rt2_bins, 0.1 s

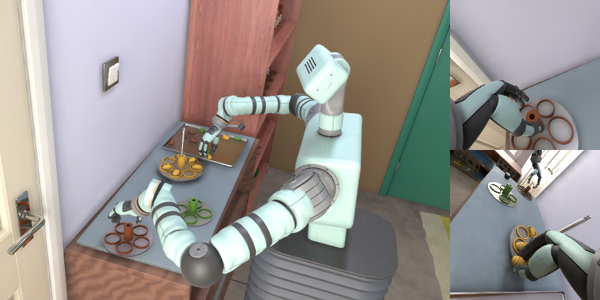R 457 -279 73, -1 0 -100, 53 85 -1, 15, tips 12 24 105, 18 51 106, 4 53 105. L 551 208 86, 7 -35 -93, -98 -21 0, 45, tips 13 -10 104, 18 -68 106, 4 -68 105. Base. Camera 94 1142 948, 18 -85 -50, -95 -27 12

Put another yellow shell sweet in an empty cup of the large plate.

0 134 145 128 127 129 122 252 128 128 128 128 128 128 128 128 128 128 128 128 128 128 128 112 128 128 128 128 128 128 128 128 128 128 128 128
